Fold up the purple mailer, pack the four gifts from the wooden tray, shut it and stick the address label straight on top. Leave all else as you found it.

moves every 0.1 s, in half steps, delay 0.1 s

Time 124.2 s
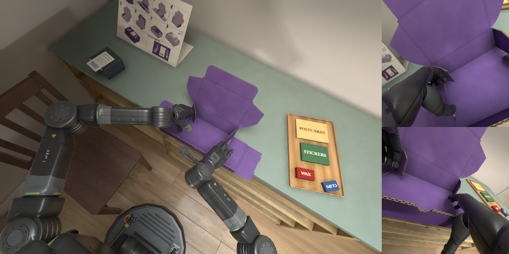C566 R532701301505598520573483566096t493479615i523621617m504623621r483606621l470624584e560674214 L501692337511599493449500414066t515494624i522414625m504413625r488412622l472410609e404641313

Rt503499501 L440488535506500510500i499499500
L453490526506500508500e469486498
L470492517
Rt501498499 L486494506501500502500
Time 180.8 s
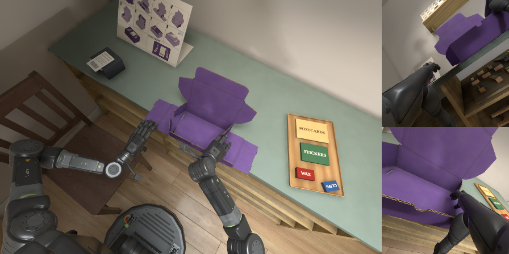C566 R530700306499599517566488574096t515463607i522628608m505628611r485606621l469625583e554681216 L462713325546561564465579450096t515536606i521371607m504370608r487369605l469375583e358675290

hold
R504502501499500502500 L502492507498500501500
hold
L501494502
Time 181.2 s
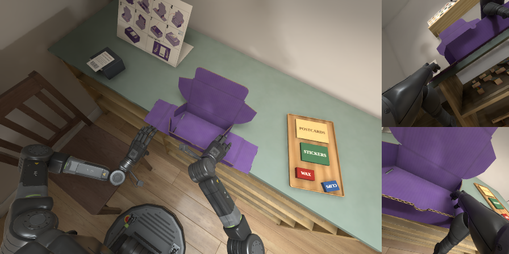C566 R530701306501599517566487574096t515463607i522628608m505628611r486606621l469625583e554682216 L462717322548555568470583454096t515536606i521371607m504370608r487369605l469375583e360681289

R501502498m506500500r499498501
hold
R501506498 L501502496502500501500
R501520498493498509500 L505516489507498496500
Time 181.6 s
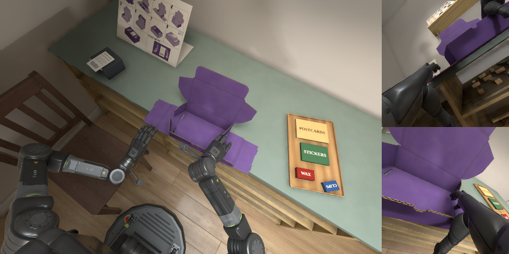C566 R530700306500598517566487574096t515463607i522628608m505627611r484604622l469625583e554682216 L463716323547556568470583453096t515536606i521371607m504370608r487369605l469375583e360680289

R499528496491498510500i496500500r499498500 L507532481511498491500
R501498498500500500500 L499494502499500502500
R504498501502500499500i496500499m506498501r499493502
hold
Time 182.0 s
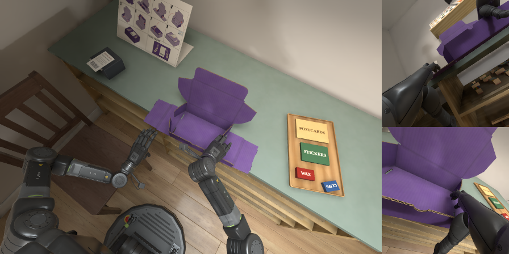C566 R530701306501599516566487574096t515463607i522629608m505628611r485606621l469625583e554682216 L463719321548553570472585456096t515536606i521371607m504370608r487369605l469375583e361684288

R503500497i496501499m504499500
hold
Ri497501499m503499500 Lt500498502i500502502m500502502r500502502l501502503
R501498498i499500499m501499500r500499500 L498492499495500503500t500492507i500507507m500508507r500508507l502507507
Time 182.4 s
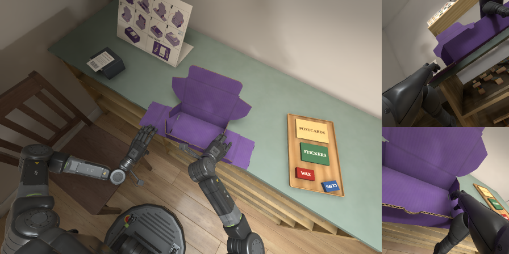C566 R530700306501598518566486574096t515463607i521628608m507628610r484602622l469625583e554682216 L463717323547555569470584454096t515536606i521371607m504370608r487369605l469375583e360681289

R501494498i500499500m500501500r500501500 L495482503490500506500t500488510i500511510m500512510r500512510l502510511
R501488498 L491466510484500512500t500490508i500513509m500512509r500513509l501509509
R501480498m501500500 L486454515477502516500t500493505i500515509m500512508r500513508l501509508
R499472498 L482444518471502521500t500495503i500514508m500512508r500512507l501511508
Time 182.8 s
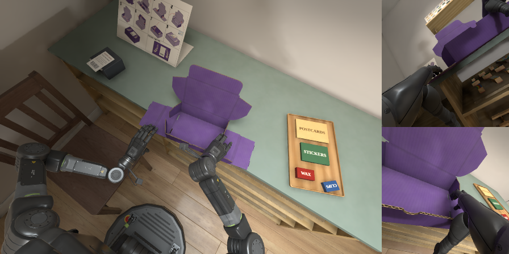C566 R530699306500599517566487574096t515463607i522628608m506629610r484603622l469625583e554681216 L462714324545561565466579449096t515526615i521382617m504381618r487381614l471384594e358677289

R499468498 L481440517469502522500t500496502i500511506m500512505r500511505l500511507
R499462496i499501500 L489438516471506523500t500496502i500512503m500513502r500511502l500510506
R502456494 L498438514473512522500t500494503i500511501m500512500r500511501
R499448496 L513438512478518521500t500492504i500505500m500505500r500506500l500504502
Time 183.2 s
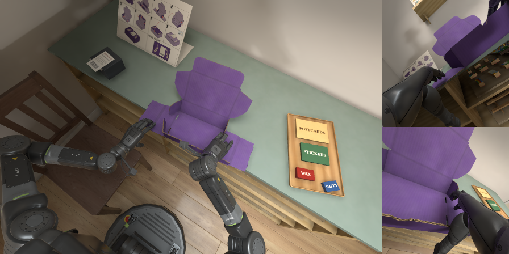C566 R530694306500599517566487574096t515463607i522627608m506628610r484603622l469625583e554679218 L458703327535579550454561436096t515519619i521398625m504397625r488396621l473401605e352663291

R501446496e506470514 L524438511479524521500t500490504i500504500m500505500r500506500e507450519
R505446497499494502500 L532438513480528519500t500489503
R513454499499490504500m502500500 L534438512480530519500t500490501
R522462504497482510500i498500499 L537438510482530520500t500493500
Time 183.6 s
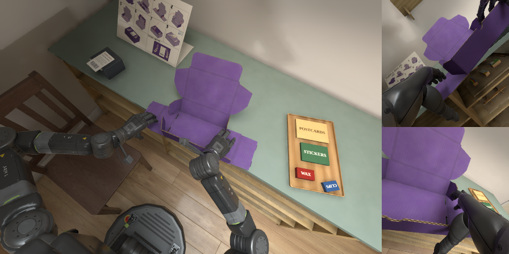C566 R530683306499599517565488575096t515463607i522628608m506629610r484603622l469625583e555674220 L462692329529590533437544436087t515508624i521406625m504405625r488405621l473405607e353653294

R529468508494474513500 L537438508482530520500t500495500
R536472512494468515500i498501499 L539444509484530518500t500495501i500503500m500502500
R538474513496466515500m503500499 L542452506487532517500t500499500i501500500m500501500
R540476513496466515500 L545468502489534516500
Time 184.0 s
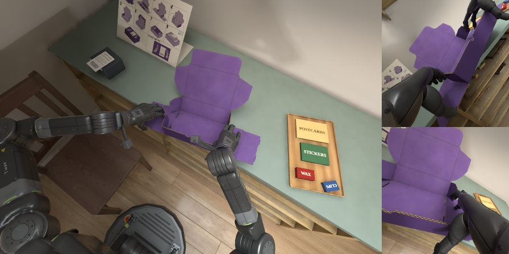C566 R535677308489599512553496585096t515463607i522627608m506629610r484603622l469625583e558670219 L469680332522596516420527447077t515500624i521408626m504407625r488406621l473405607e361647301

R540478513496466515500 L548480499492536512500i500498500
R539484511496466515500 L551492498497538512500i500498500
R538490506496466515500i497500500m503499501 L551496498499538510500
R537500502496468513500 L552498498499538510500e568494523
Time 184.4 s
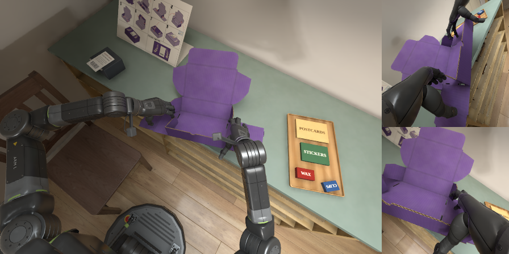C566 R542673310476597504531504595096t515463607i523628608m506629609r484603622l469625583e560666219 L478676332515599506407516468078t515500624i521407626m504407625r488406621l473405607e372645307

R535506500497470512500m504499501 L553498496499538510500e573494522
R528508497496476507500 L553500496499538510500e578496520
R518506497496484505500i496501499m504498501 L553502496499538510500i500501500
R509500498499492502500 L552498498499538510500
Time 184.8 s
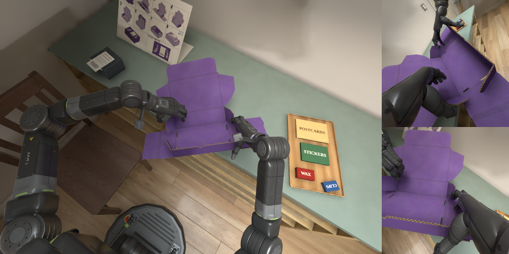C566 R549675311469595494510509599096t516463607i523627608m506630609r484603622l469625583e560663220 L489676332508600502401508493078t515500624i521406626m504407625r488406621l473405607e387644311

L549504497499538510500
Rm505497501 L545516496500532508500
L538532498500526506500
Ri495502498m505496501 L527554499501518504500
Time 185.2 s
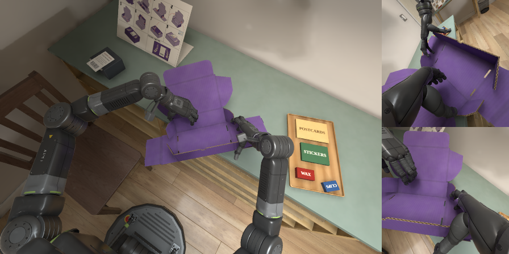C566 R550675311468594492506510599096t516463607i523627609m506630609r484603622l469625583e560662221 L499678332502600500402502519078t515500624i521407626m504407625r488406621l473405607e403645313

L520572502499512502500
Rm505496502 L514576502500508500500e522532496
R499496498 L510566503
L504550501502502501500
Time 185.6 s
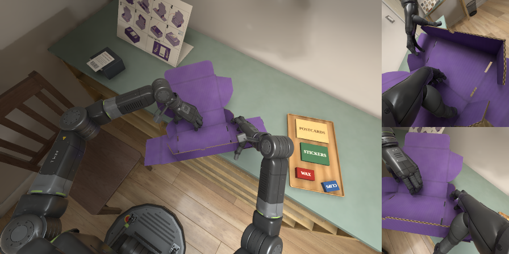C566 R550675311468595492506510599096t516463607i522627609m506629609r484603622l469625583e560662221 L503691332499600499404500529078t515500624i521407626m504407625r488406621l473405607e411651312

Ri495503498m505497501 L500540500
Ri500501500m499503498r501505499 L499526498
Ri501501499m498503497r502511495 L498528499
Rm497503498r503516491 L496524499
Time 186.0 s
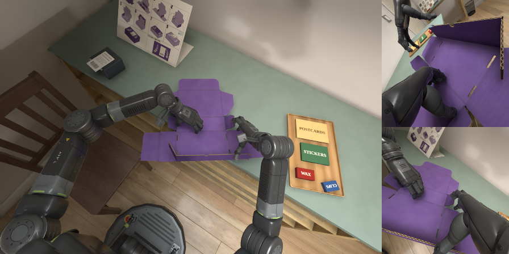C566 R550675310468595493506510599096t516463607i520629607m508628610r484604622l469625583e560662221 L505698332500600500405500530078t514500624i521407626m504407625r488406621l473405607e412654312

Rt500500499m497501499r502514491 L496522501i499499500
R500500500r502512491 L496524501t501499501m499499501
Rr501512490
L496524501501500504500i499498499m499498501
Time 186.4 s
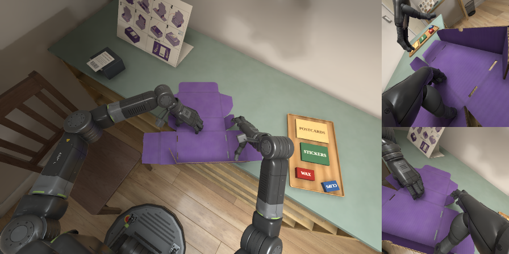C566 R550675310468594493506510599096t516463606i521629607m504630608r487622612l469625583e560662221 L505698332501600500405501531078t514501624i522408626m505408624r488406621l473405607e412654312

Lt502498500
L494524500i498497499
Li499498500m499497502
Lm499496502
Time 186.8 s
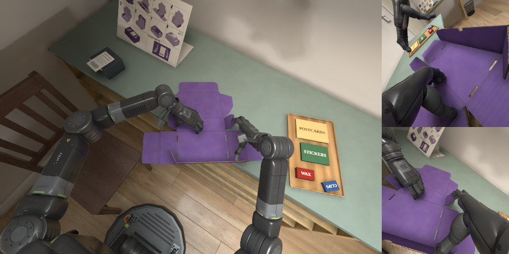C566 R550675310468594493506510599096t516463606i521629607m504630608r488631604l469625583e560662221 L505698332501600500405501531079t515501624i521406625m505408624r488406621l473405607e412654312

R500496500 Lt501497500
R502496501 Lt501497500m498496502
Ri500501500 Lt501497501i500501500
Lm498496502
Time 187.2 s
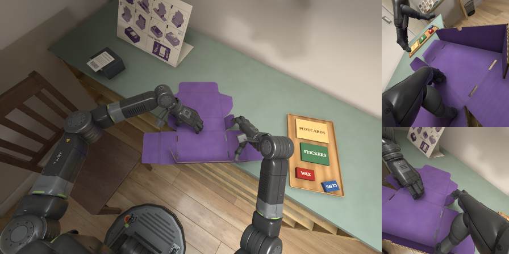C566 R550675310468594493506510599096t516463606i521629607m504630608r488631604l469625583e560662221 L505698332501600500405501531079t515501624i520405625m505408624r488406621l473405607e412654312

Lt501496501m498495502
Li501501501
R499498498t499505505i500495505m500495504r500495505l501496505
R496498493503498497500t499511509i500489509m500490509r500490509l503492510
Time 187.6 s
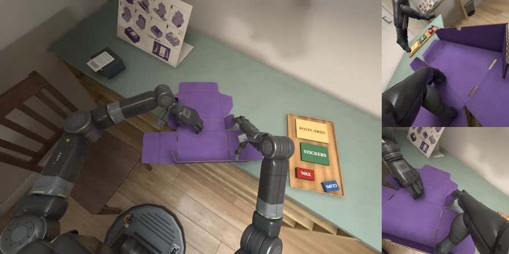C566 R550675310468594493506510599096t516464606i521630607m504630608r488631604l469625583e560662221 L505698332501600500405501531079t515500624i520406625m504408625r488406621l473405607e412654312

R492496485504498495500t500511509i500487510m500489509r500488510l502491509 Lt501496501i501502500m498494502
R488494478507498491500t500509507i500487510m500488509r500487509l501491508
R483492472507496490500t500506504i500488508m500488508r500487508l500491508 Li501502500
R480494469510496488500t500505502i500486507m500488506r500487506l500491507
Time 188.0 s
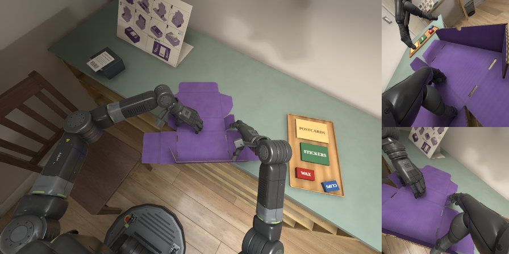C566 R548674307473596496505506600096t515476617i521615619m504616620r488615617l471614595e561664218 L505698332501600500405501531078t515500625i521407626m504408625r488406621l473405607e412654312

R478492467510496486500t500504502i500485505m500487504r500488503l501490507 Lm497493502
R478492467510496486500t500505503i500488503m500488502r500489501l501491506
R478492467508496486500t500507504i500491501m500490501r500489501l501492505e515506469
R480494467508496488500t500507504i500490500m500488500r500487500l500494503 Lt501498500m499498500
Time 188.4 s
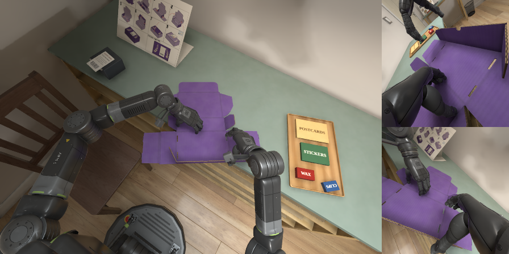C566 R544673301482598502503498600096t515483621i521598626m504600625r488600621l472602604e564668212 L505698332502600500405502531077t515500625i521408626m504407626r488406621l473405607e412654312

R481492465510496488500t500511504i500490500m500489500r500488500l500494503 Lt501494500i499503500m500501499
R478492467510496488500t500512502i500490500m500488500r500488500l500492503 Lt501489501i499506501m500502500
R478494467508496486500t500511501i500490500m500488500r500488500l500490502 Lt501490501i499504501
R478494469508496486500t500510500i500491500m500490500r500495500l500490501 Lt501492501i499502500m500501501
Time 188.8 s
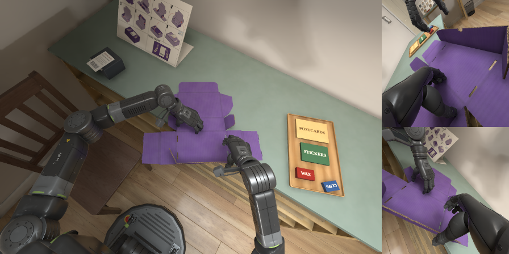C566 R541671294491599509500491600073t515496625i521585626m504585626r488584622l472591608e567669206 L505698332501600500405501531076t515500625i522409626m504408625r488406621l473405607e412654312

R481494472508496488500t500510500i500496500m500495500r500496500 Lt500494501
R486494477507496491500t500511500i500497500m500498500l500495500
R492496485504498495500t500510500l500496500 Lt500495500i500501500m500500501
Rt500509500 Lt500496500
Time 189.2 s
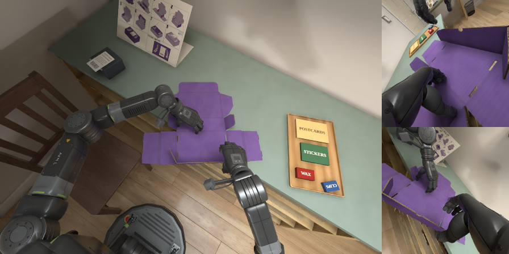C566 R538670289499599514497486599054t515509625i521578626m504578626r488578622l472581609e568670201 L505698332501600500405501531076t515500625i521409625m504408625r488406621l473405607e412654312

R498504499t500502499i500497499m500498499
R499510502t500501500i501500500m500499500 Lt500497500i499500500
R499520502t500501500i501500500 Lm500499501
R499528504t500507500i500498500m500499500 Lt500498500i499499500
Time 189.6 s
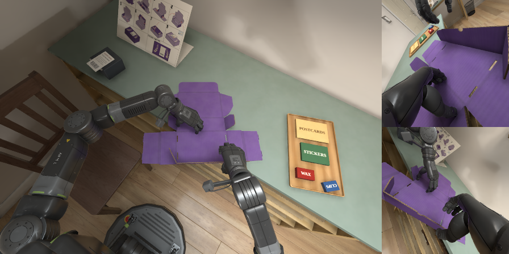C566 R537672289499599514496486599047t515514624i521576625m504576625r488578622l472579609e568671201 L505698332501600500405501531077t515500624i522409625m504408625r488406621l473405607e412654312

R498534506t500501500i499500500m499500500
R498536506t500501500i500501500
R498538506m500501500
R500536506
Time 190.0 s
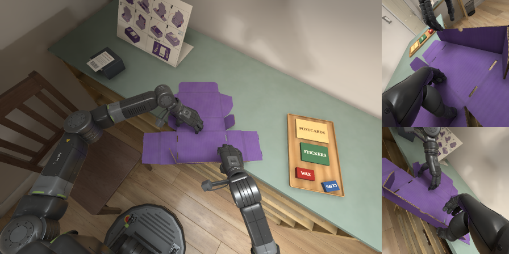C566 R537679290499599514496486599044t515517625i521576626m504576625r488578622l472579609e568674199 L505698332501600500405501531077t515500624i521408625m504408625r488406621l473405607e412654312

R500536506
R501534504
R499530504
R499520504
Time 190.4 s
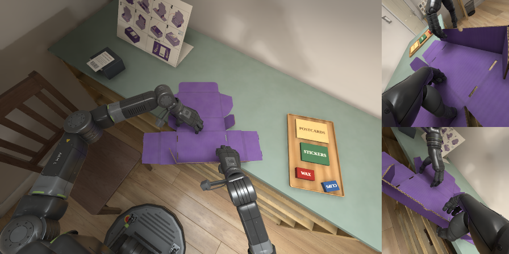C566 R537686291499599514496486599045t515517625i521577626m504577625r488578622l472579609e567678197 L505698332501600500405501531077t515500624i521408625m504408625r488406621l473405607e412654312

R499512502
hold
R500500500
hold
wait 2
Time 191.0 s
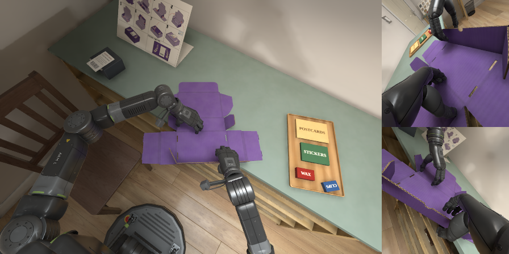C566 R537689291499599514496486599045t515517625i521577626m504577625r488578622l472579609e566679196 L505698332501600500405501531077t515500624i521408625m504408625r488406621l473405607e412654312

hold
R500500500
hold
hold
R499500502
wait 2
Rt500505500i500495500m500495500r500495500l500494500
hold
Rt500505500i500495500m500495500r500495500l500494500
Rt500505500i500494500m500495500r500495500l500495500
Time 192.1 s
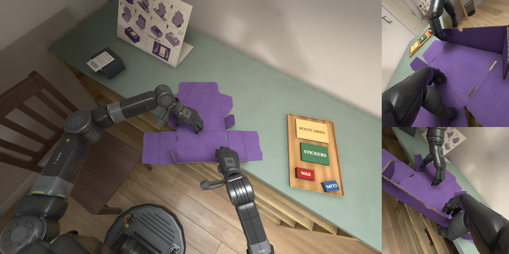C566 R537689291499599514496486599036t515521625i521572626m504572625r488573622l472574609e566680196 L505698332501600500405501531077t515500624i521408625m504408625r488406621l473405607e412654312

Rt500504500i500495500m500495500r500495500l500495500
Rt500505500i500494500m500495500r500495500l500495500
Rt500505500i500494500m500495500r500495500l500495500
Rt500505500i500494500m500495500r500495500l500495500
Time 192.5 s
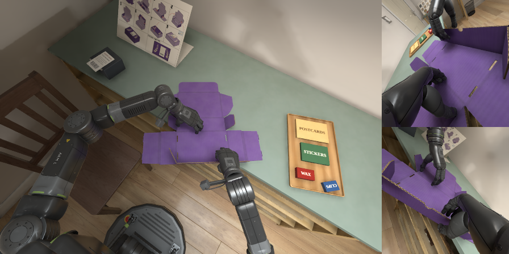C566 R537689291499599514496486599024t515526625i521565626m504566625r488567622l472568609e566680196 L505698332501600500405501531077t515500624i521408625m504408625r488406621l473405607e412654312

Rt500505500i500494500m500495500r500495500l500495500
Rt500505500i500494500m500495500r500495500l500495500
Rt500505500i500494500m500495500r500495500l500495500
Rt500505500i500494500m500495500r500495500l501495500
